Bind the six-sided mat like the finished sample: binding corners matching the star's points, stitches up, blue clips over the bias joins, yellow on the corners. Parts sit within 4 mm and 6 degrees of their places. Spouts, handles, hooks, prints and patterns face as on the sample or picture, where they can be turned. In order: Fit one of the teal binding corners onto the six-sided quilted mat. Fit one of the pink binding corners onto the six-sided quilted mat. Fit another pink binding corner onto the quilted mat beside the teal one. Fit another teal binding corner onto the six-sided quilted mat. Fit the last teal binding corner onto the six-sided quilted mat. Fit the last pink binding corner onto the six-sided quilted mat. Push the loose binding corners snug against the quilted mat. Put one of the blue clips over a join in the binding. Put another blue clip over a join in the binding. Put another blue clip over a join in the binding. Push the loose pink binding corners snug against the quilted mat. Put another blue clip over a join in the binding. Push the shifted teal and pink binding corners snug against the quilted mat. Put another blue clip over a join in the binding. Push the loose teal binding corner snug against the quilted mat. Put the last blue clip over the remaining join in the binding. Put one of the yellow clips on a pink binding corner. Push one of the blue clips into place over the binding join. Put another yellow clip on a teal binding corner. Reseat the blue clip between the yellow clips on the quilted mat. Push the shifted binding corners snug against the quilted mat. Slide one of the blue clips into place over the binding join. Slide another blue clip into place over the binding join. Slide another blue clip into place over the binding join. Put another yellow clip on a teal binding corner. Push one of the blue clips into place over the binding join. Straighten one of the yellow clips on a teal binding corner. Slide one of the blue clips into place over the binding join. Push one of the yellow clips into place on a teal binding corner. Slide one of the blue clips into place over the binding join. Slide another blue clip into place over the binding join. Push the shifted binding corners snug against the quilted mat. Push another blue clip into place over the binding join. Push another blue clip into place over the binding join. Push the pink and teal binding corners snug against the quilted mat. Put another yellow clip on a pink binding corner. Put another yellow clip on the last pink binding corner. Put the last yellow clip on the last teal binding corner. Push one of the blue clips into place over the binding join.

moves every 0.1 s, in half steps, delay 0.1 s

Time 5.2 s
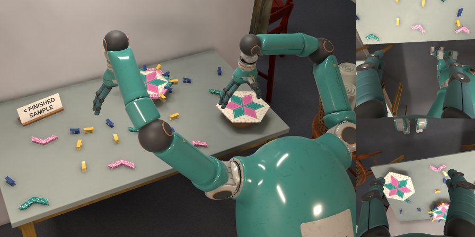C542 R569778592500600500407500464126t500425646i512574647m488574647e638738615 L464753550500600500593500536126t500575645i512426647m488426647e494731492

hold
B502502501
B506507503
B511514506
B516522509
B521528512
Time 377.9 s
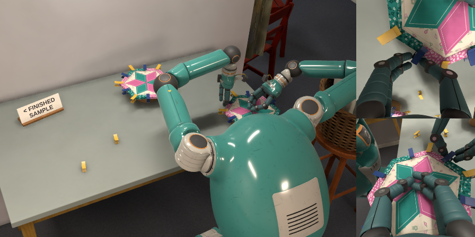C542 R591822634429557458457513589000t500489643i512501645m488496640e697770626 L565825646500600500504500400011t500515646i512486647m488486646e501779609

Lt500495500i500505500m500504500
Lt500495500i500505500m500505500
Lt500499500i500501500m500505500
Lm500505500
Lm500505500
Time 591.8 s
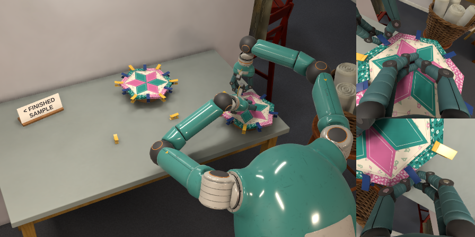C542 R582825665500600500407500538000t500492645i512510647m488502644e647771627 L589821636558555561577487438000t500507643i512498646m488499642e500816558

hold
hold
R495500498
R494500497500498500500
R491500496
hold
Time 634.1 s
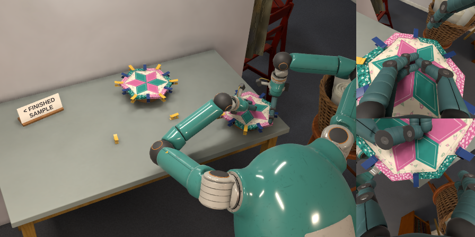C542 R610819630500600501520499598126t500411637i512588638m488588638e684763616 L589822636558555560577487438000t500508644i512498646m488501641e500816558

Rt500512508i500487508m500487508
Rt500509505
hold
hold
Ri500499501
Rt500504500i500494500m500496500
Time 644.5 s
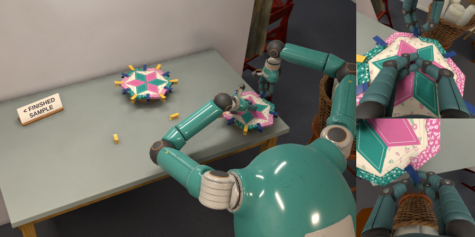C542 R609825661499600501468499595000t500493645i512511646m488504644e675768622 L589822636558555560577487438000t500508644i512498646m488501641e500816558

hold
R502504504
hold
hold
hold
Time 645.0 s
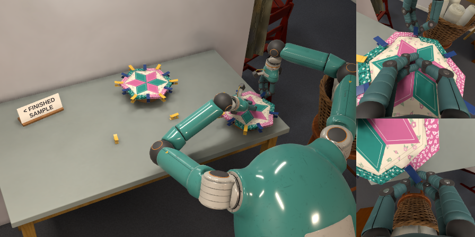C542 R609825661498600501468499595000t500493645i512511646m488504644e675769622 L589822636558555560577487438000t500508644i512498646m488501641e500816558

hold
hold
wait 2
R500502500499496498500
R501502497
R503502496500496500500
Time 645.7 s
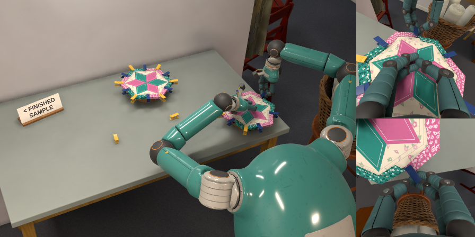C542 R609825661499600501466499594000t500493645i512511646m488504644e675768622 L589822636558555560577487438000t500508644i512498646m488501641e500816558

R504502495498496501500
hold
R501502502499498498500
hold
hold
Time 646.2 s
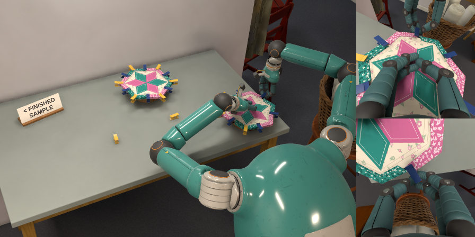C542 R610825660499600501464499593000t500493645i512511646m488504644e675769622 L589822636558555560577487438000t500508644i512498646m488501641e500816558

hold
R496502500500504500500
R488502499500510500500
R486502496498512501500
R488502495498510501500
R491502496500510500500
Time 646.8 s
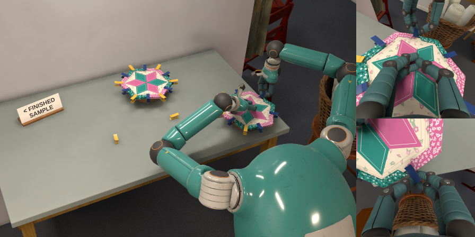C542 R608825659499600500471499596000t500493645i512511646m488504644e674769622 L589822636558555560577487438000t500508644i512498646m488501641e500816558

R495500498500510500500
R497500499
R498502501
hold
hold
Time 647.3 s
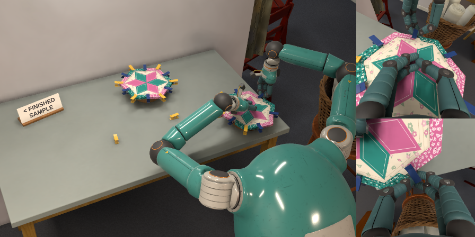C542 R607825659498600501476499597000t500493645i512511646m488504644e674768622 L589822636558555560577487438000t500508644i512498646m488501641e500816558

hold
hold
hold
hold
hold
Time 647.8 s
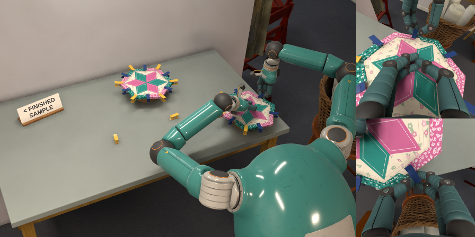C542 R607825659498600501475499597000t500493645i512511646m488504644e674768622 L589822636558555560577487438000t500508644i512498646m488501641e500816558

hold
R497502499t500502499i500496498m500499500
R495502498t500499500i500501500m500501500
Rt500498500i500502500m500502500
Rt500497500i500503500m500503500
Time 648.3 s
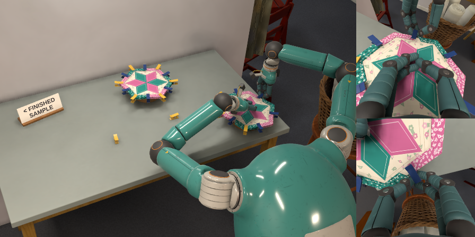C542 R606825658498600501475499597000t500492645i512511646m488504644e674769622 L589822636558555560577487438000t500508644i512498646m488501641e500816558

Rt500496500i500504500m500505500
R502502504t500490500i500509500m500510501
R511502512t500488500i500506500m500510501
R519498519t500488500i500503500m500509502
R523486522t500494500
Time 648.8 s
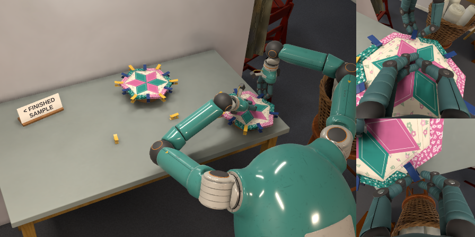C542 R608825660498600501475499597020t500480645i512519646m488515645e674769622 L589822636558555560577487438000t500508644i512498646m488501641e500816558

R519472519t500500501m500503501
R512468514m500502501
R505470509
R500482504t500502500
hold
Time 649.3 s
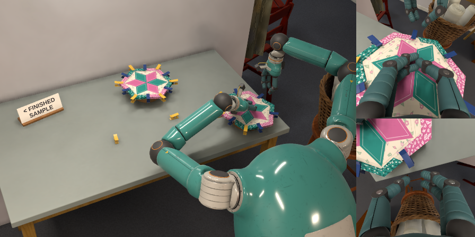C542 R611818663498600501475499597021t500480646i512518646m488518647e675767622 L589822636558555560577487438000t500508644i512498646m488501641e500816558

hold
hold
R501500502500494500500t500496500i500504501m500504500
R500498500500488500500t500488500i500512500m500513500
R494498494500482500500t500480500i500520500m500521500e497492499
R488496491500478500500t500474500i500526500m500526500
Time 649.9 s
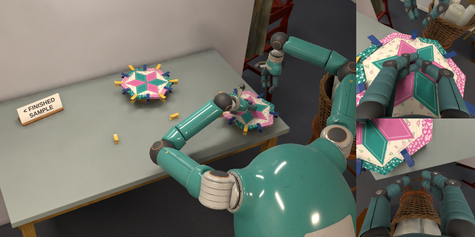C542 R611817662499600501470499595033t500474646i512524647m488524647e675766622 L589822636558555560577487438000t500508644i512498646m488501641e500816558

R484494488502476499500t500474500i500527500m500526500
R486496487502476499500
R486498487500476500500
R485500490500476500500
R485504490500476500500
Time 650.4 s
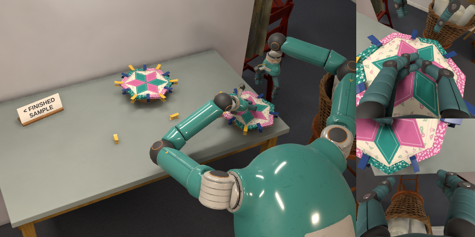C542 R607816659499600501450498586090t500446646i512553647m488553647e673766622 L589822636558555560577487438000t500508644i512498646m488501641e500816558

R487506489500476500500
R487508489500476500500
R487508489499476498500
R488506491499480498500
R489504492500484500500
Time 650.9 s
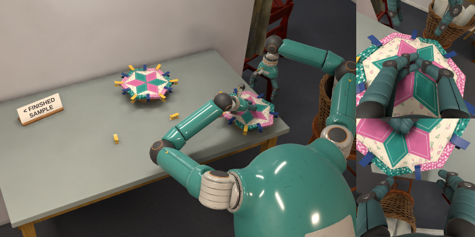C542 R604817656499600501433498574091t500445646i512554647m488553647e672766622 L589822636558555560577487438000t500508644i512498646m488501641e500816558

R494502497500490500500
hold
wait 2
Rt500499500m500501500
Rt500492499i500508499m500509499
Rt500476495i500524496m500525495
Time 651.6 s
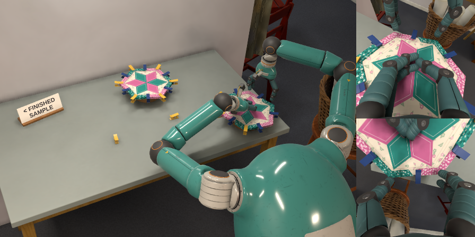C542 R603818654499600501427499569092t500445646i512554647m488554647e671767623 L589822636558555560577487438000t500508644i512498646m488501641e500816558

Rt500465488i500535490m500537488
Rt500463483i500540483m500537485
Rt500473484i500529484m500526486
Rt500485489m500516490
Rt500494495i500506495
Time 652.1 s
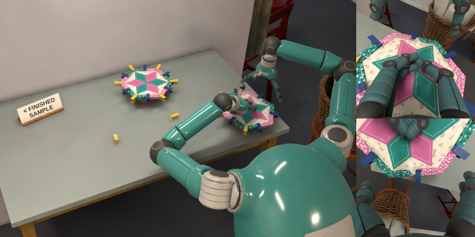C542 R603818654499600501427499569126t500405632i512599631m488597632e671766623 L589822636558555560577487438000t500508644i512498646m488501641e500816558

hold
Rt500498497
R498506501t500502502i500495503m500495503
R497528499t500505504i500489507m500487508
R497550499i500494503e501508502
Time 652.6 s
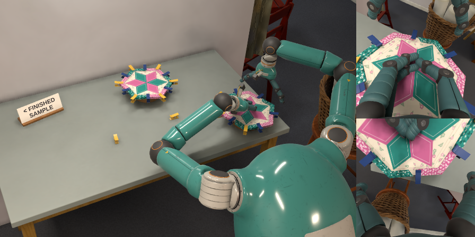C542 R602820654499600501427498569126t500401628i512597632m488598632e671767623 L589822636558555560577487438000t500508644i512498646m488501641e500816558

R498548501t500506505i500495503m500495502e501508502
R498532501t500504504i500496502m500497502
R498524501t500504504
R499522503t500501501i500499501
R501514502t500506503i500495503m500494503
